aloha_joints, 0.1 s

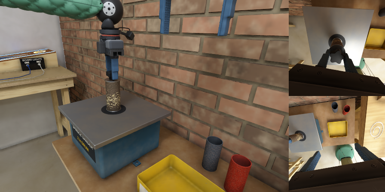R joints 119 21 -93 92 117 -96 72, 721 61 467, 0 0 -100, 0 -100 0, 110. L joints 131 53 -128 101 112 -82 21, 773 376 309, 0 0 -100, -30 -95 0, 42. Torso joints 512. Base. Camera 406 -103 460, 70 61 -36, 67 -75 3
[2.288, 0.918, -2.236, 1.757, 1.953, -1.435, 0.372, 0.39, 2.070, 0.368, -1.616, 1.609, 2.036, -1.683, 1.258, 1.00, 0.512, 0.000, 0.000, 0.000]

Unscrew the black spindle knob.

[2.332, 0.894, -2.300, 1.754, 1.987, -1.407, 0.879, 0.27, 2.071, 0.368, -1.616, 1.609, 2.036, -1.684, 1.258, 1.00, 0.511, 0.000, 0.000, 0.000]
